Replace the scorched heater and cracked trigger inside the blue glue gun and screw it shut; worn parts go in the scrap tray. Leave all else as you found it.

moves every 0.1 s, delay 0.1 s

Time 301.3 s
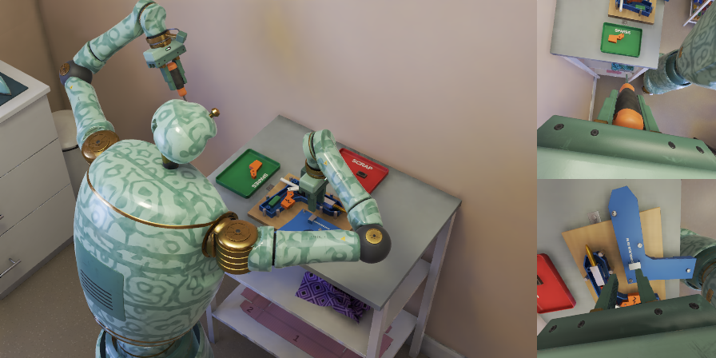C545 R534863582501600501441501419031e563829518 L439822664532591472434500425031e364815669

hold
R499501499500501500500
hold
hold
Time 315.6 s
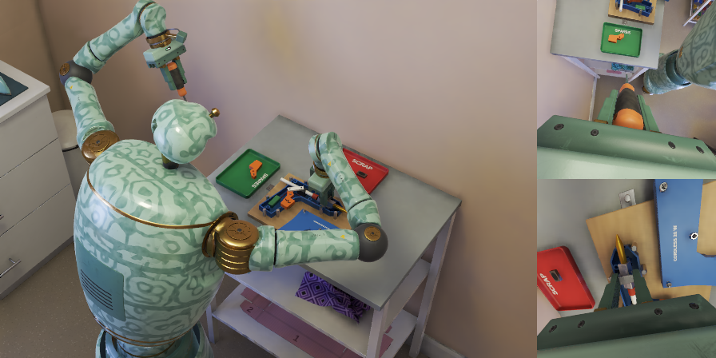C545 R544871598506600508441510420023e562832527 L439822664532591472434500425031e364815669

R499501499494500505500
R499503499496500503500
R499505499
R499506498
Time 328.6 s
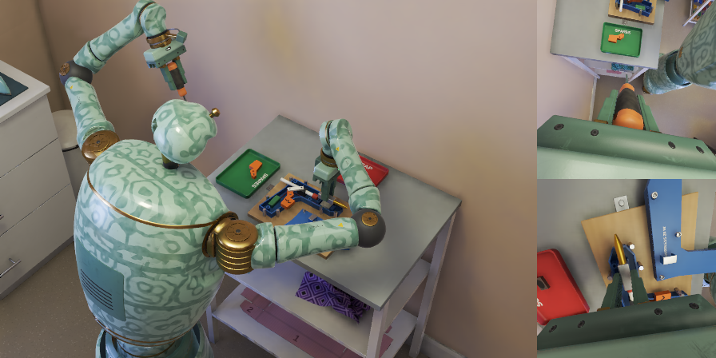C545 R544868598498600497441496420017e562829531 L439822664532591472434500425031e364815669

hold
hold
hold
R500503500
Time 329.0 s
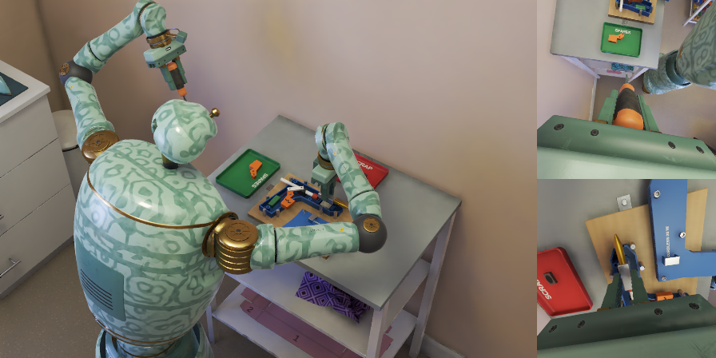C545 R544868598500600500440500420017e562830529 L439822664532591472434500425031e364815669

R501508500
R501509500
R500508500
R499505500
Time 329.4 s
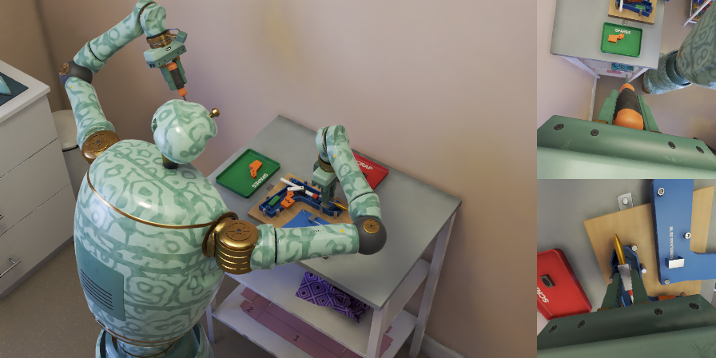C545 R545871598500600500440500420017e562832529 L439822664532591472434500425031e364815669

R499503499
hold
hold
R499502498
R498502498
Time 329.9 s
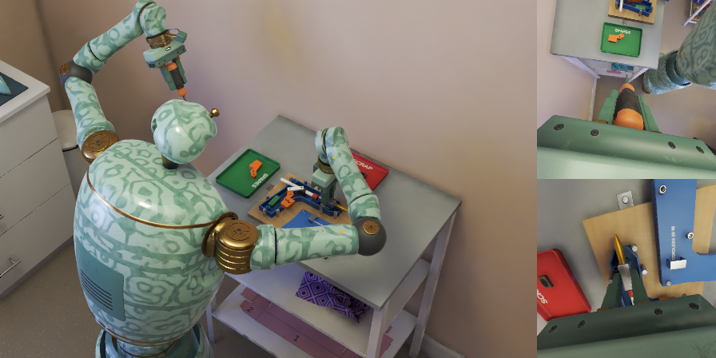C545 R544872598500600501441500420017e562832529 L439822664532591472434500425031e364815669

hold
hold
R500501499
R500500500
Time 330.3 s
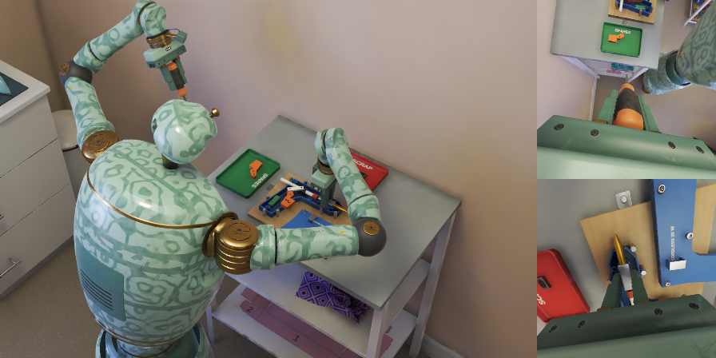C545 R544873598500600500440500420017e562832529 L439822664532591472434500425031e364815669

R500501500
R500501500
R499501500
R498501501
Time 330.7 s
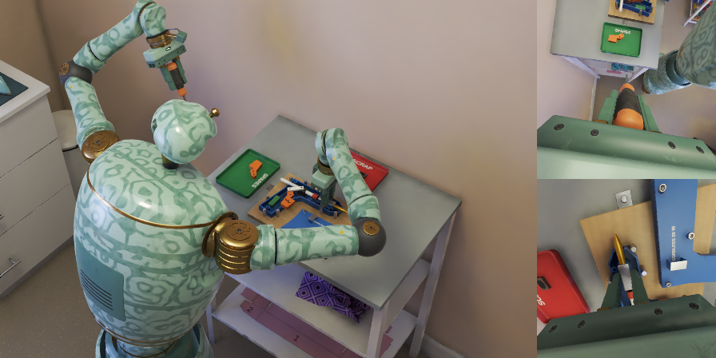C545 R544873598500600500440500420017e562833529 L439822664532591472434500425031e364815669

hold
R499501500
R500501500
R500502500
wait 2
R500502499500500500510
